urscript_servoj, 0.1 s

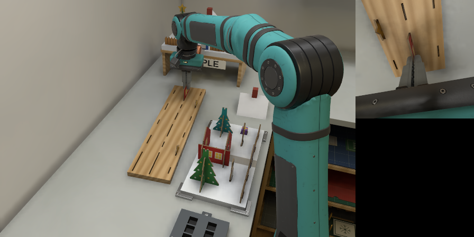R joints 19 13 92 0 74 36, 745 -236 875, 0 0 -100, 82 57 0, 2. Camera -29 444 1497, 62 -51 -60, -64 -77 -1
servoj([0.3314, 0.2319, 1.6144, 0.0001, 1.2916, 0.6344])
rq_move(251)

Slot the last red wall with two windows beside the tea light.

servoj([0.3314, 0.2307, 1.6058, 0.0002, 1.3015, 0.6343])
rq_move(255)
